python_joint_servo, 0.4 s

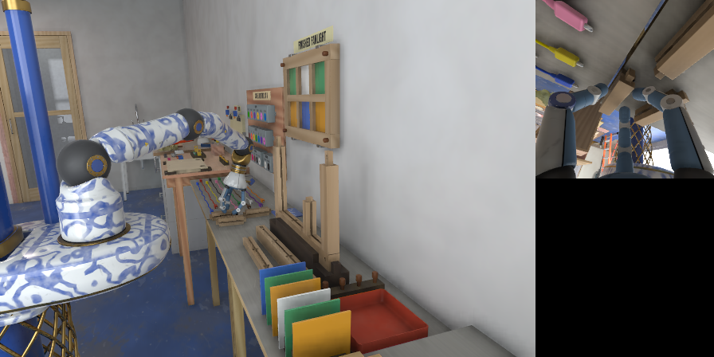R joints -39 74 10 43 2 77 131, 459 429 838, -29 -1 -96, 3 -100 0, 36, tips 0 -36 147, 18 11 147, -18 10 147. Torso joints 566. Base. Camera 231 -914 1263, 27 94 -22, 96 -29 -4
arm.servo_j([-0.678, 1.285, 0.172, 0.746, 0.028, 1.341, 2.279])
arm.gripper.move(0.036)
arm.move_thumb(0.000, -0.036, 0.147)
arm.move_index(0.018, 0.011, 0.147)
arm.move_middle(-0.018, 0.010, 0.147)
torso.move(0.566)
base.move(0.000, 0.000, 0.000)

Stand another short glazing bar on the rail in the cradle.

arm.servo_j([-0.680, 1.316, 0.169, 0.737, 0.029, 1.320, 2.273])
arm.move_thumb(0.000, -0.035, 0.147)
arm.move_middle(-0.019, 0.011, 0.147)
